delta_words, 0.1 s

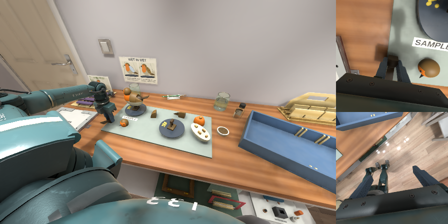R 454 170 -15, 0 100 0, 81 0 -59, 110. L -352 463 507, -1 100 0, 93 1 -36, 25. Base. Head 36 39. Camera 490, 0 62 78, 100 0 0

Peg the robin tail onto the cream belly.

R right 0 L up 8 close 25 B500500500
